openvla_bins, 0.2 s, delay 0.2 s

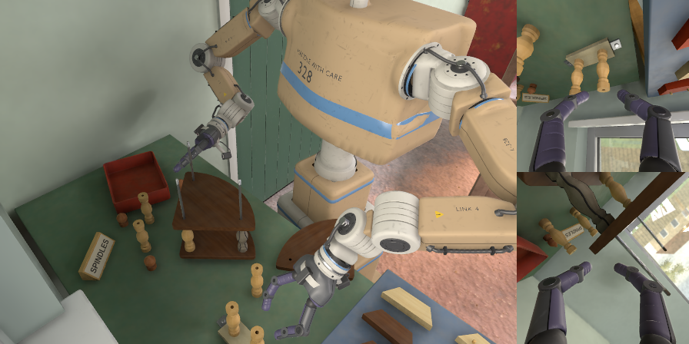R -206 -18 986, -53 67 -52, 52 -23 -82, 34, tips 0 -25 146, 0 25 147. L 30 273 690, -60 73 32, 37 61 -70, 42, tips 0 30 146, 0 -29 147. Base. Camera 802, 0 -75 -66

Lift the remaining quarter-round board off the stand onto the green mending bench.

156 136 131 98 129 80 68 128 128 128 128 128 128 128 128 128 128 128 128 86 128 128 128 128 128 128 128 128 128
